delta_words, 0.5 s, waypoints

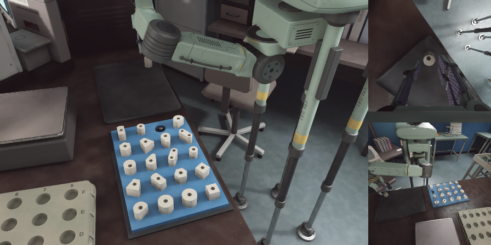R -152 579 1167, 1 100 0, 93 -1 -36, 41. Base. Camera 659, 0 64 77, 100 0 0

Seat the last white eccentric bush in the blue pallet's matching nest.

R down 30 away 2 tipaway 0 B500500500
